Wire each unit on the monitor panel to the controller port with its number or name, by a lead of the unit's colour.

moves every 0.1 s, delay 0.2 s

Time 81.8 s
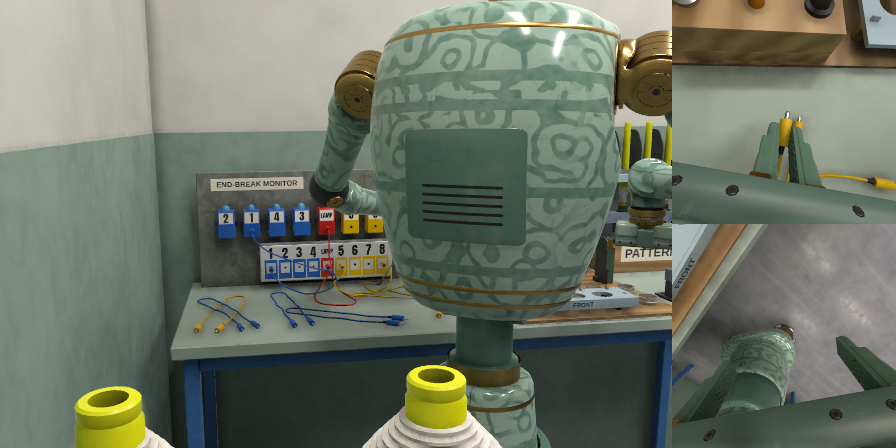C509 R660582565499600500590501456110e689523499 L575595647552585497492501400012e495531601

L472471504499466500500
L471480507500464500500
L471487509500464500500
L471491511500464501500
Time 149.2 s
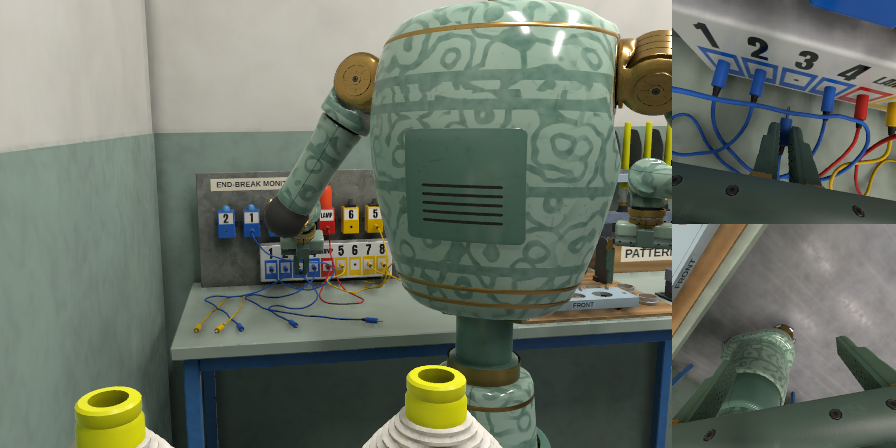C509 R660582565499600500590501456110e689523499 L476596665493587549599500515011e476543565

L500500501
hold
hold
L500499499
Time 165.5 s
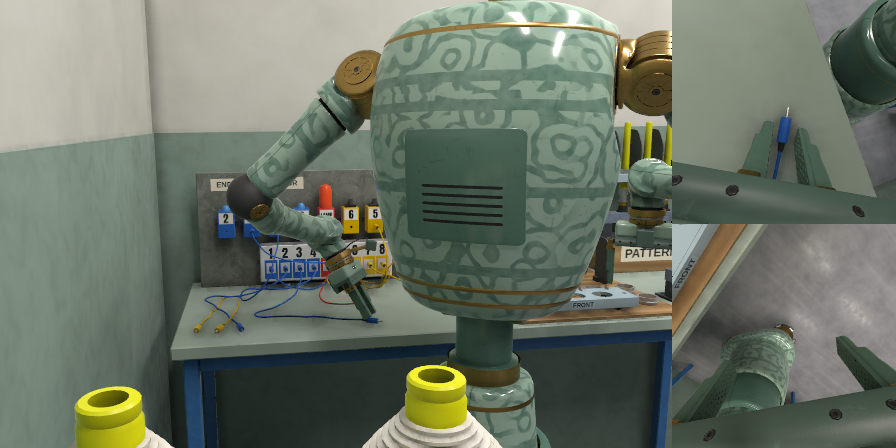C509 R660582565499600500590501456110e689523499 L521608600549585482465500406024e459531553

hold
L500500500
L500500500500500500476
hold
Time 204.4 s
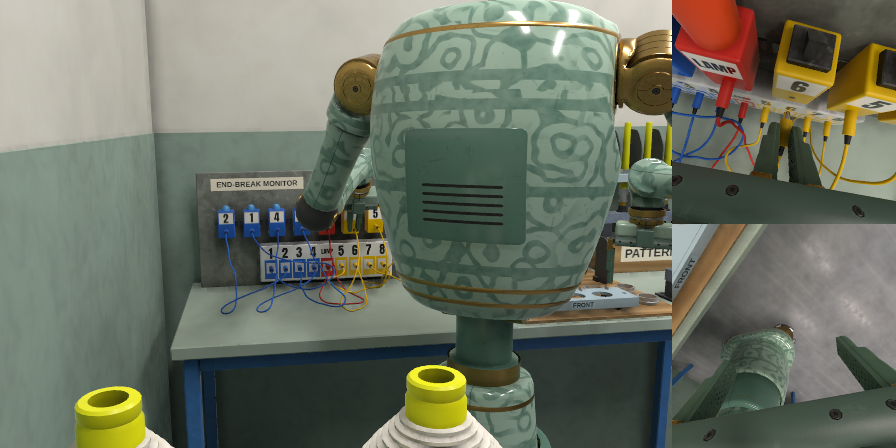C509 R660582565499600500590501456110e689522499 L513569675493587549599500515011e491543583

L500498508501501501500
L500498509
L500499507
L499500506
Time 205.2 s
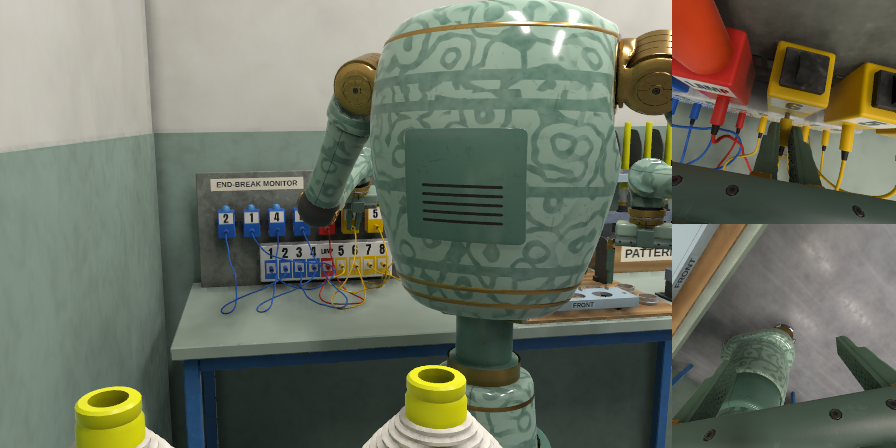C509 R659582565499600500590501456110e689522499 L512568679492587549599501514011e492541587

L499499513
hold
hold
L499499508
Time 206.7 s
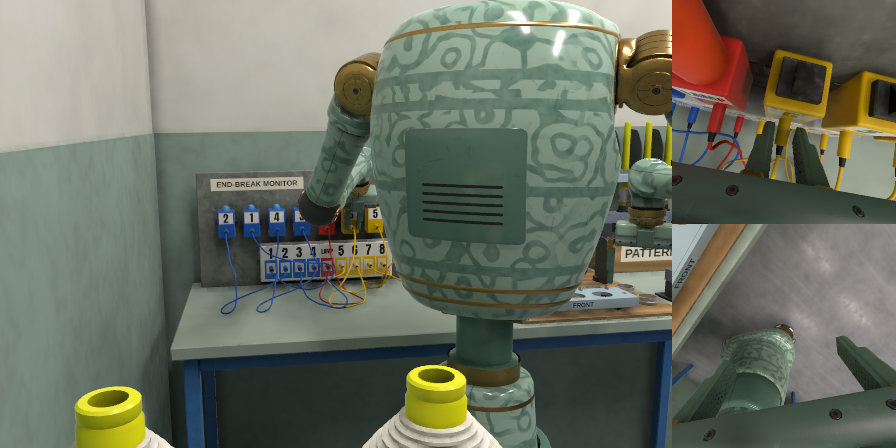C509 R660582565499600500590501456110e689522499 L512568681493587550599500514021e492540588

L503486476
L505479463
L505473452
L506470447
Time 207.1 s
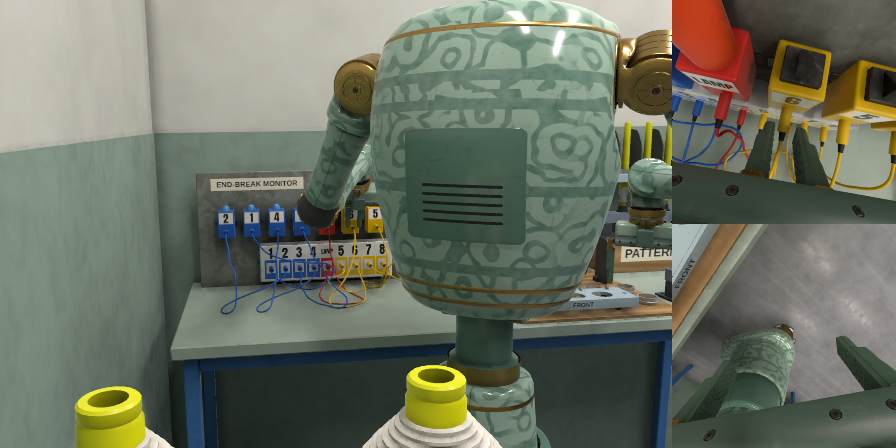C509 R660582565499600500590501456110e689522499 L513565676493586550599500514021e491542585

L506470446500500501534e510514476
L506470447e520514479
L506472449499500500500e530514482
L504477460e498501493
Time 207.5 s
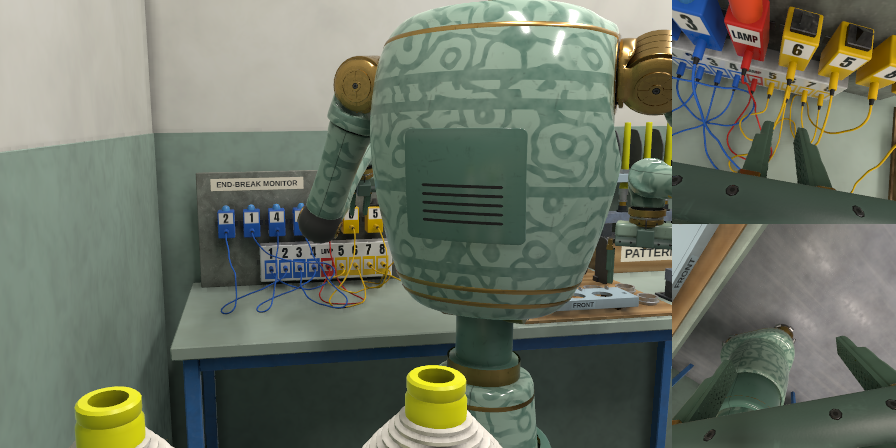C509 R660582565499600500590501456110e689523499 L516553654493586551599500514039e493548574

L502484474e453481508
L500494487e453479511
L499500495e479490505
Le495497502
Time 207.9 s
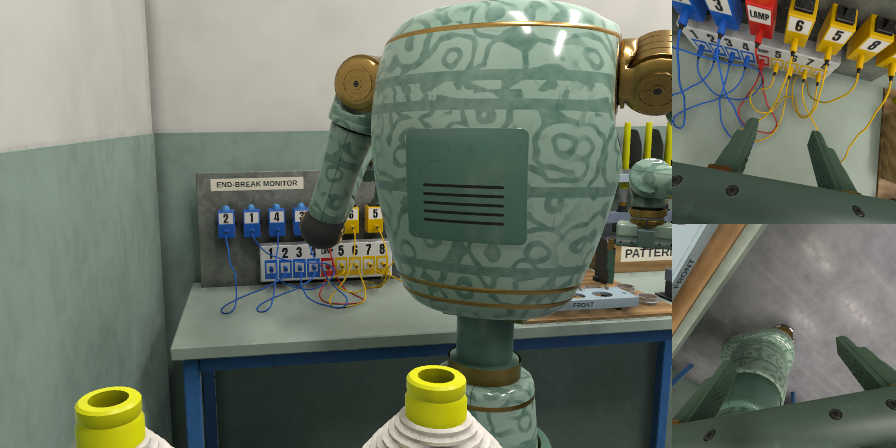C509 R660582565499600500590501456110e689522499 L519543637493586551599500514055e490548570

hold
hold
hold
hold
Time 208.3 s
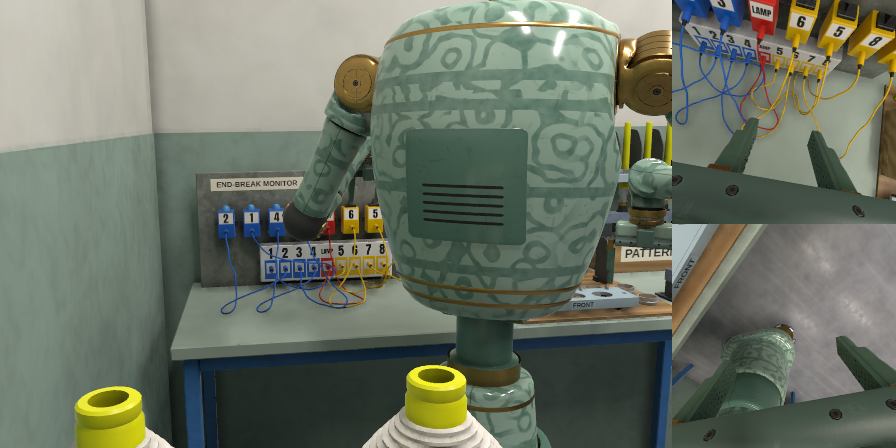C509 R660582565499600500590501456110e689523499 L519543636493586550599500514055e485546571

hold
hold
hold
hold
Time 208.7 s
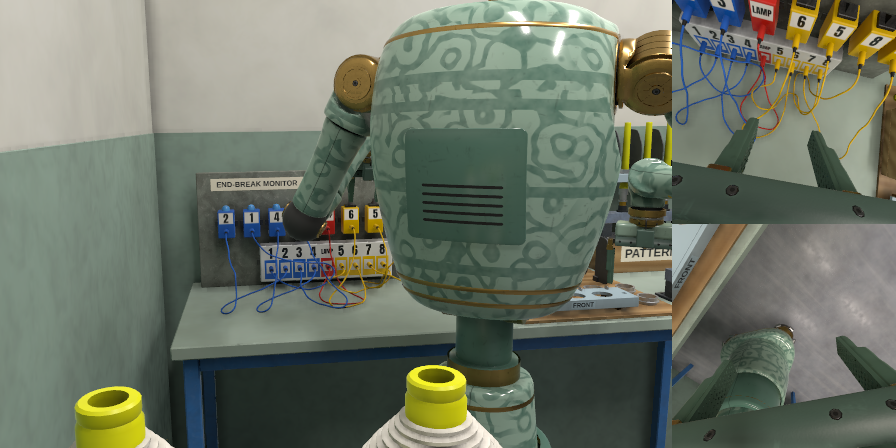C509 R660582565499600500590501456110e689523499 L518543636493586550599500514055e485546571

hold
hold
hold
hold
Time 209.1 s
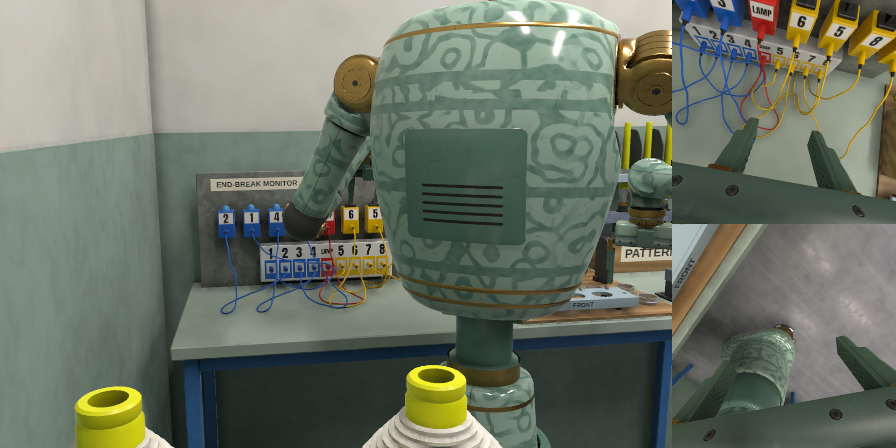C509 R660582565499600500590501456110e689523499 L518543636493586550599500514055e485545571

hold
hold
hold
hold
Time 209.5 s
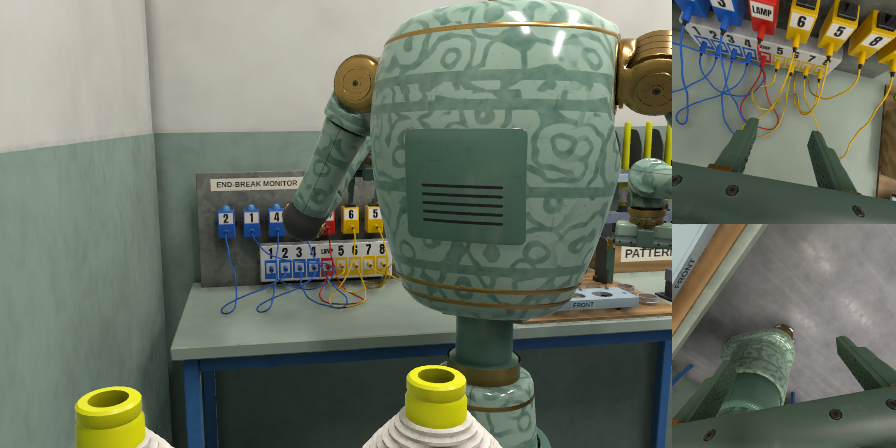C509 R660582565499600500590501456110e689523499 L518543636493586550599500514055e485545571

done
